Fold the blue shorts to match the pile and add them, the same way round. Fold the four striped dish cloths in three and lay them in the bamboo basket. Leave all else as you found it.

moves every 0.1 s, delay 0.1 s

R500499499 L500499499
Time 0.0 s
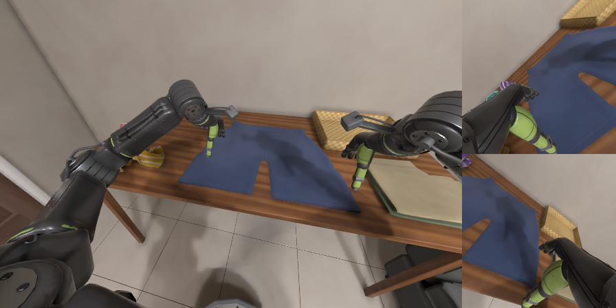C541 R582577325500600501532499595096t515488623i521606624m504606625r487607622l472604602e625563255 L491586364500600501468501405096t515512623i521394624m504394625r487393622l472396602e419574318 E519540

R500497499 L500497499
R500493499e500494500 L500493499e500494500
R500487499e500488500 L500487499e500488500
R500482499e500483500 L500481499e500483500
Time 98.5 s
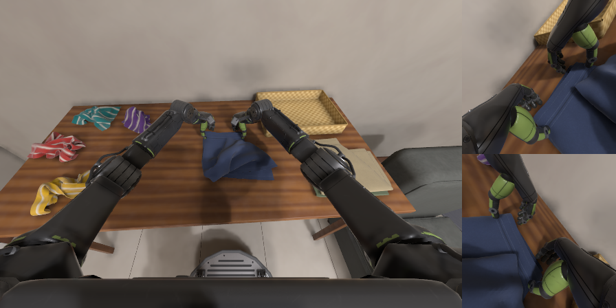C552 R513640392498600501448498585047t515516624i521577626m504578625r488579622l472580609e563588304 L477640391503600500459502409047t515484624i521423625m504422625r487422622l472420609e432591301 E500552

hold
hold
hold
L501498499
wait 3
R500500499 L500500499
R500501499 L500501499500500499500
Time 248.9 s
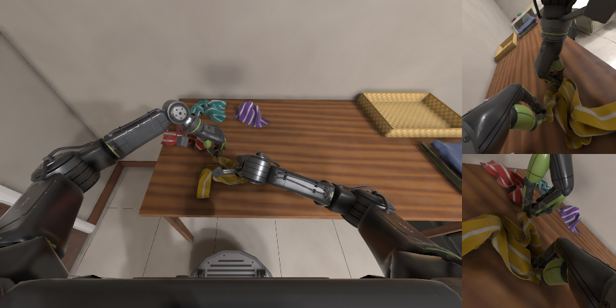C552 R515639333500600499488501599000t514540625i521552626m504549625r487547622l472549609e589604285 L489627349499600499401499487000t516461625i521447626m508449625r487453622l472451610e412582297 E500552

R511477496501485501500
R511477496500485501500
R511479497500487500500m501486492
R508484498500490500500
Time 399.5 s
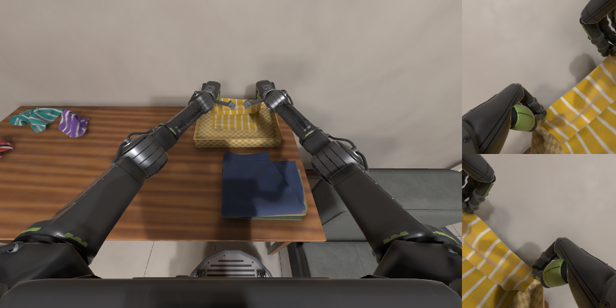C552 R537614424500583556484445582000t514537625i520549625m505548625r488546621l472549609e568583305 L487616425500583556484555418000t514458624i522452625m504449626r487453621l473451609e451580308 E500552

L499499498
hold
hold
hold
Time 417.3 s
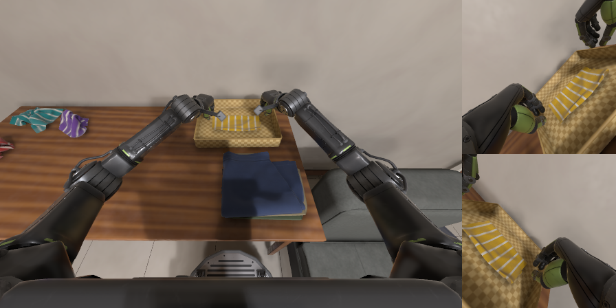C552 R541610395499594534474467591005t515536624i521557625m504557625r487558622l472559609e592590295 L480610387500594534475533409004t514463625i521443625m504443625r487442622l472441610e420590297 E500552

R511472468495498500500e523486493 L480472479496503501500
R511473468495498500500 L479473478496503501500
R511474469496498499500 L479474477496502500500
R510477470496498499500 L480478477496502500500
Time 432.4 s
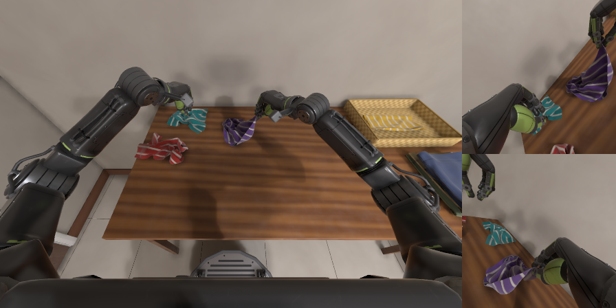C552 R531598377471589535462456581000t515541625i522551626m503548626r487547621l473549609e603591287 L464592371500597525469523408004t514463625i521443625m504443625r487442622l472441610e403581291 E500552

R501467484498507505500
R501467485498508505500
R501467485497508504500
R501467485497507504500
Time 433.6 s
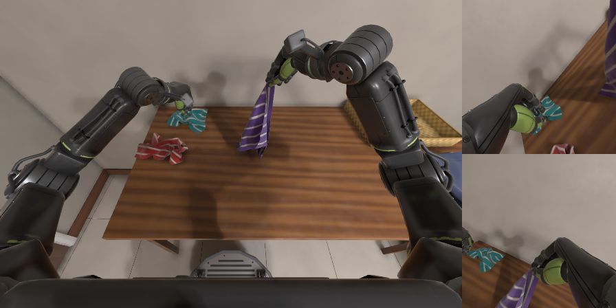C552 R533557360463586535499462593000t516541625i522551626m503548626r487547621l473549609e602579295 L464592371500597525469523408004t514463625i521443625m504443625r487442622l472441610e403581291 E500552

R501485495498503502500
R500492498
R500497499
hold
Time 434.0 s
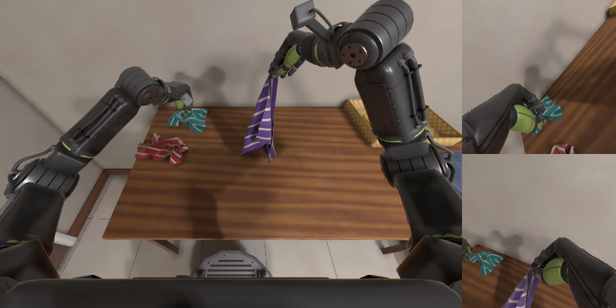C552 R533552359461586534503464593000t516541625i523551626m503548626r487547621l473549609e600574298 L464592371500597525469523408004t514463625i521443625m504443625r487442622l472441610e403581291 E500552

hold
hold
hold
hold
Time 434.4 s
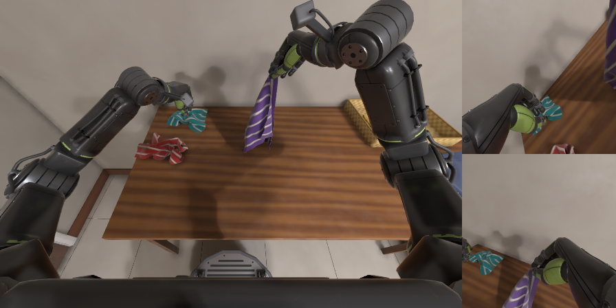C552 R533552359461586534503464593000t516541625i523551626m503548626r487547621l473549609e600574298 L464592371500597525469523408004t514463625i521443625m504443625r487442622l472441610e403581291 E500552

hold
hold
hold
hold
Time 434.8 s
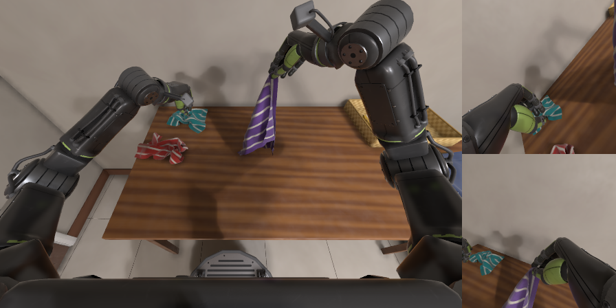C552 R533552359462586534503464593000t516541625i523551626m503548626r487547621l473549609e601574298 L464592371500597525469523408004t514463625i521443625m504443625r487442622l472441610e403581291 E500552

hold
hold
hold
hold
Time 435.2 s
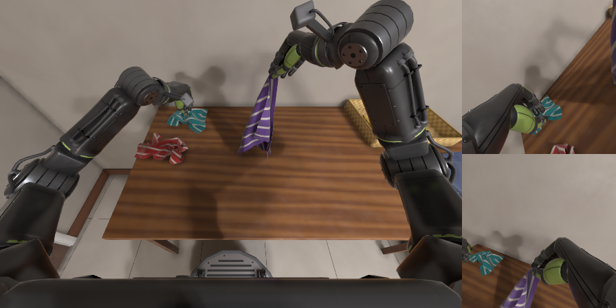C552 R533552359462586534503464593000t516541625i523551626m503548626r487547621l473549609e601574298 L464592371500597525469523408004t514463625i521443625m504443625r487442622l472441610e403581291 E500552

hold
hold
hold
hold
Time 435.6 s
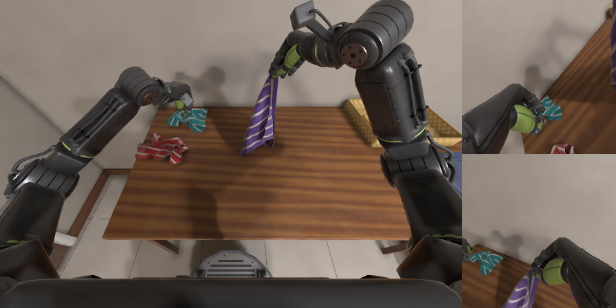C552 R533552359462586534503464593000t516541625i523551626m503548626r487547621l473549609e601574298 L464592371500597525469523408004t514463625i521443625m504443625r487442622l472441610e403581291 E500552

hold
hold
hold
hold
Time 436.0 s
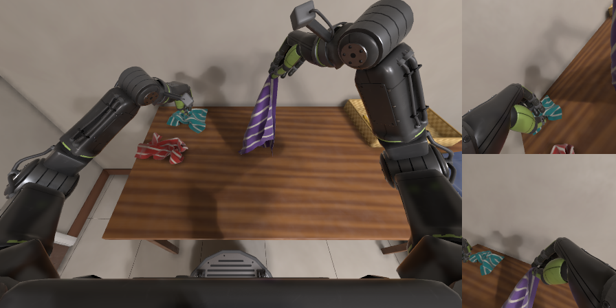C552 R533552359462586534503464593000t516541625i523551626m503548626r487547621l473549609e601574298 L464592371500597525469523408004t514463625i521443625m504443625r487442622l472441610e403581291 E500552

hold
hold
hold
hold
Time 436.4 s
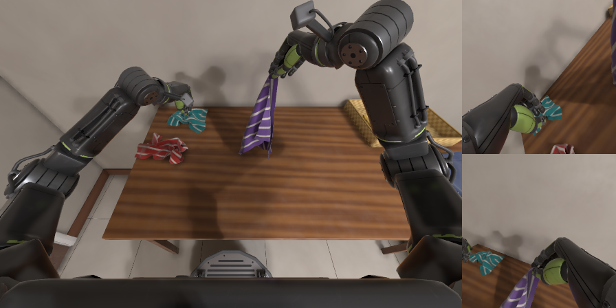C552 R533552359462586534503464593000t516541625i523551626m503548626r487547621l473549609e601574298 L464592371500597525469523408004t514463625i521443625m504443625r487442622l472441610e403581291 E500552

hold
hold
hold
hold
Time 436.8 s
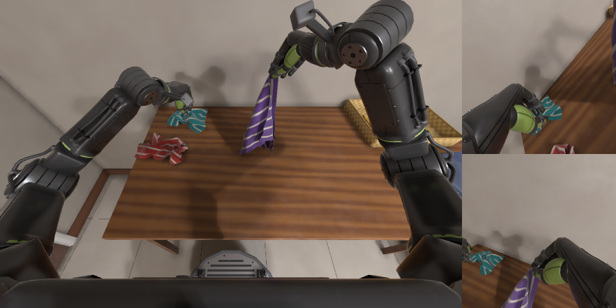C552 R533552359462586534503464593000t516541625i523551626m503548626r487547621l473549609e601574298 L464592371500597525469523408004t514463625i521443625m504443625r487442622l472441610e403581291 E500552

hold
hold
hold
hold
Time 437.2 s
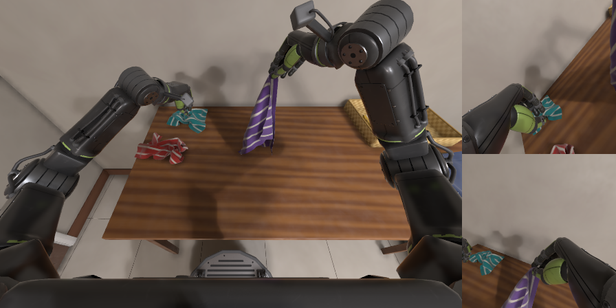C552 R533552359462586534503464593000t516541625i523551626m503548626r487547621l473549609e601574298 L464592371500597525469523408004t514463625i521443625m504443625r487442622l472441610e403581291 E500552

hold
hold
hold
hold
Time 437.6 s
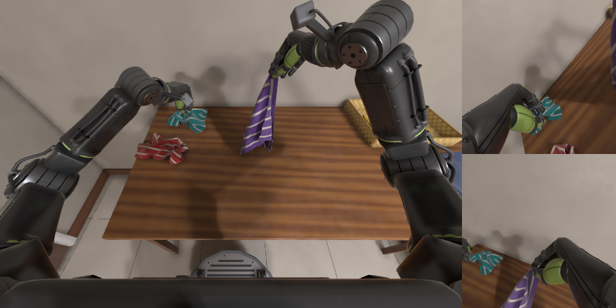C552 R533552359462586534503464593000t516541625i523551626m503548626r487547621l473549609e601574298 L464592371500597525469523408004t514463625i521443625m504443625r487442622l472441610e403581291 E500552

hold
hold
hold
hold
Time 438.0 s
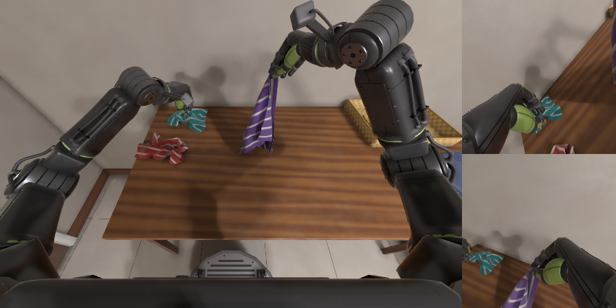C552 R533552359462586534503464593000t516541625i523551626m503548626r487547621l473549609e601574298 L464592371500597525469523408004t514463625i521443625m504443625r487442622l472441610e403581291 E500552

hold
hold
hold
hold
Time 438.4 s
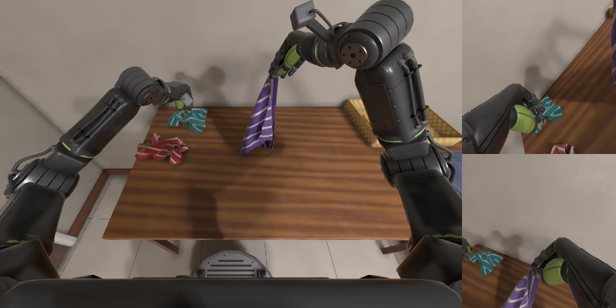C552 R533552359462586534503464593000t516541625i523551626m503548626r487547621l473549609e601574298 L464592371500597525469523408004t514463625i521443625m504443625r487442622l472441610e403581291 E500552

hold
hold
hold
hold
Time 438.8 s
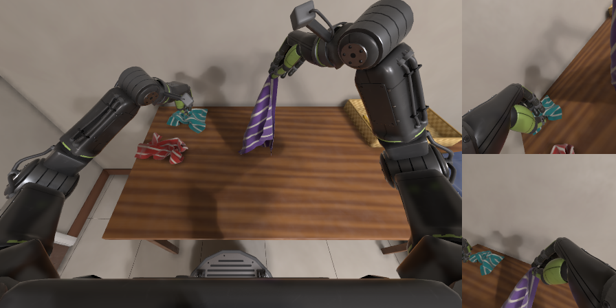C552 R533552359462586534503464593000t516541625i523551626m503548626r487547621l473549609e601574298 L464592371500597525469523408004t514463625i521443625m504443625r487442622l472441610e403581291 E500552

hold
hold
hold
hold
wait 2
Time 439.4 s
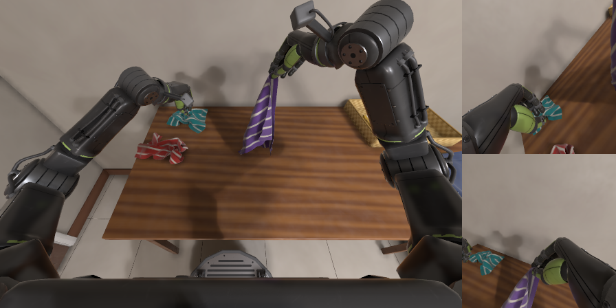C552 R533552359462586534503464593000t516541625i523551626m503548626r487547621l473549609e601574298 L464592371500597525469523408004t514463625i521443625m504443625r487442622l472441610e403581291 E500552

hold
hold
hold
hold
L500499497500500498500t501509500i500491500m500491500r500492500l500493500
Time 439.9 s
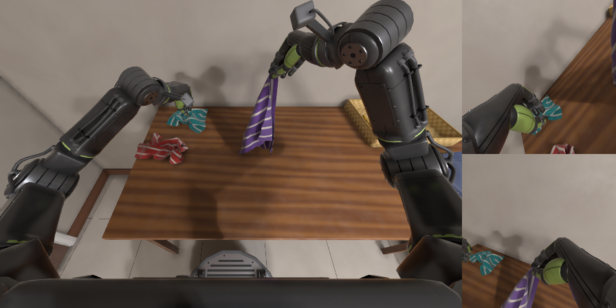C552 R533552359462586534503464593000t516541625i523551626m503548626r487547621l473549609e601574298 L464592371500597525469523408004t514463625i521443625m504443625r487442622l472441610e403581291 E500552

L500499495500499495500t501510500r500491500
L501499493501498492500t500508500i500493500m500493500l501492500
L502499490501497489500i500497500
L503499488501496487500
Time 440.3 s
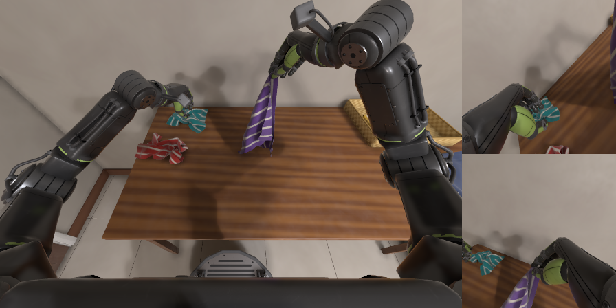C552 R533552359461586534503464593000t516541625i523551626m503548626r487547621l473549609e600574297 L465592369508596526473527408022t515472625i521435625m504434625r487434622l473432610e402583289 E500552

L504499488501496486500
L505499488501497486500
L507500488501497485500
L509500489501496485500
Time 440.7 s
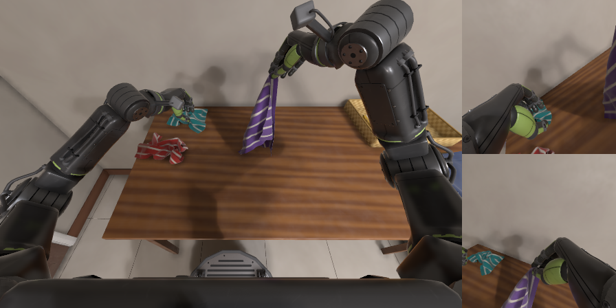C552 R533552359461586534503464593000t516541625i523551626m503548626r487547621l473549609e601574298 L468591364526592528484533407024t515473625i521434625m504434625r487433622l473431610e399588284 E500552

L509500489501496486500
L511500488501497486500
L511500488501497486500
L512500489501496486500
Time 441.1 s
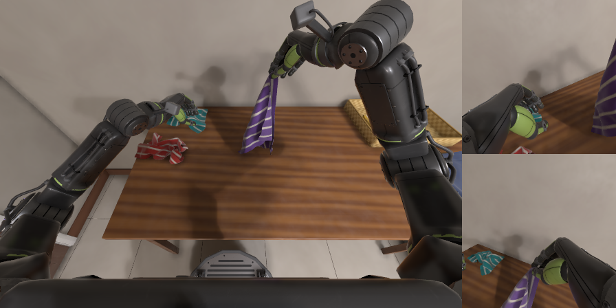C552 R533552359462586534503465593000t516541625i523551626m503548626r487547621l473549609e601574298 L473592360544584531496536407024t515473625i521434625m504434625r487433622l473431610e398594278 E500552

L513500489501496486500
L514500489501497486500
L514501490501497486500
L514501490501496486500
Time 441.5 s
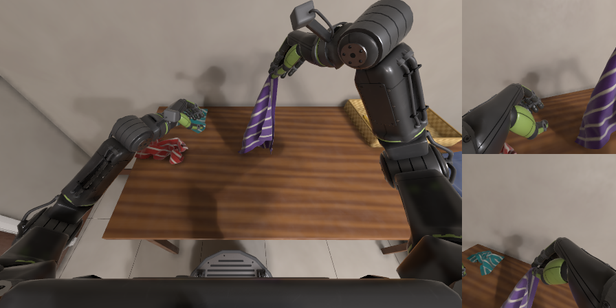C552 R533552359462586534503464593000t516541625i523551626m503548626r487547621l473549609e601574298 L479592356559573535509537407024t515473625i521434625m504434625r487433622l473431610e401602272 E500552

L515501490500496486500
L516502490499497486500
L518503490499497486500e520520487
L521504490499497486500e524521486
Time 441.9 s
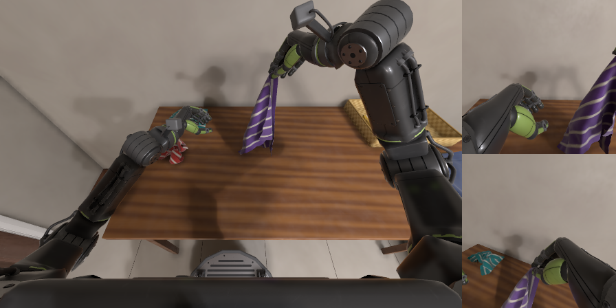C552 R533552359462586534503464593000t516541625i523551626m503548626r487547621l473549609e600574298 L486592352571560538521533408024t515473625i521434625m504434625r487433622l473431610e408611266 E500552

L523506490498497486500e529522484
L524506490498496486500e533522482
L525507490498496486500
L527508490498497485500
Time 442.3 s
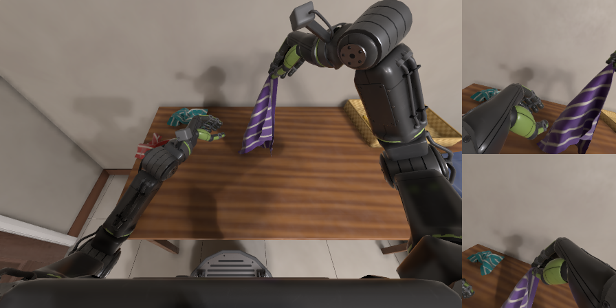C552 R533552359461586534503465593000t516541625i523551626m503548626r487547621l473549609e600575298 L496595348580544540532525409024t515473625i521434625m504434625r487433622l473431610e420621259 E500552

L528510490498497486500
L528510491498497487500e532512481
L527508491498497487500e522507487
L520506493499498490500e515504491
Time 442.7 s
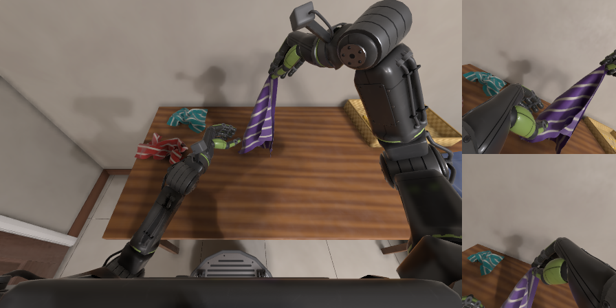C552 R533552359461586534503464593000t516541625i523551626m503548626r487547621l473549609e600574298 L508598345586529543540515410024t515473625i521434625m504434625r487433622l473431610e435628250 E500552

L512504495499499494500e511502493
L505501498500499497500e505501497
L501499499
L500499499500500500500
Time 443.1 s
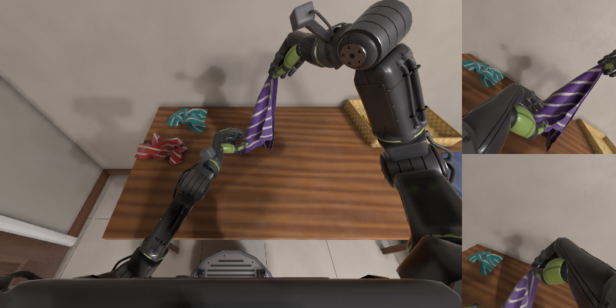C552 R533552359461586534503464593000t516541625i523551626m503548626r487547621l473549609e600574298 L513600343587522544543511410024t515473625i521434625m504434625r487433622l473431610e440629247 E500552

L499499499
hold
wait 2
L501500500
L504500501e499499505
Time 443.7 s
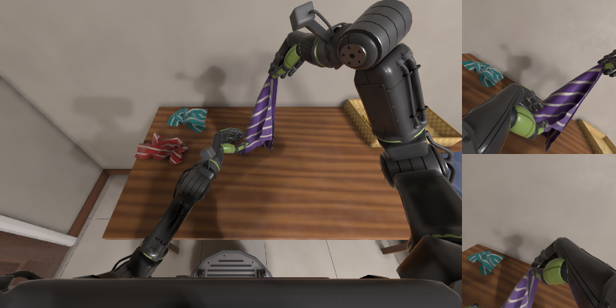C552 R533552359461586534503464593000t516541625i523551626m503548626r487547621l473549609e600574298 L513600343587522544543511410024t515473625i521434625m504434625r487433622l473431610e440629247 E500552

L507501502e500499508
L509502503e503499508
L511502503e508500506
L513501502
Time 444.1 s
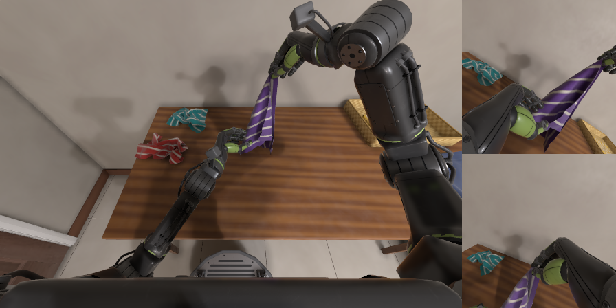C552 R533552359461586534503465593000t516541625i523551626m503548626r487547621l473549609e600574298 L517601345587522544543511410024t515473625i521434625m504434625r487433622l473431610e441629249 E500552

L513501502
L512501501
L512501501
L512500500
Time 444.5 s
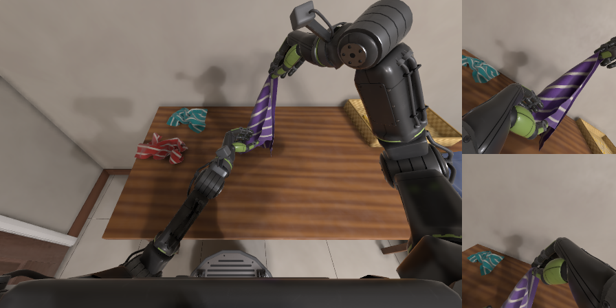C552 R533552359461586534503464593000t516541625i523551626m503548626r487547621l473549609e600574298 L522602346587522544543511410024t515473625i521434625m504434625r487433622l473431610e446629250 E500552

L513500500
L513500499
L513500499e509498503
L511499499e505498505
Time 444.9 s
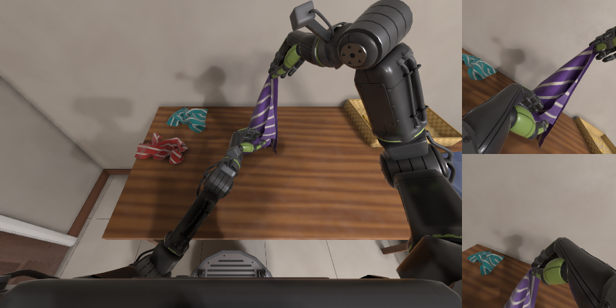C552 R533552359461586534503464593000t516541625i523551626m503548626r487547621l473549609e600574298 L528602346587522544543511410024t515473625i521434625m504434625r487433622l473431610e452629250 E500552

L508499499e502499506
L505500498e499499505
hold
hold
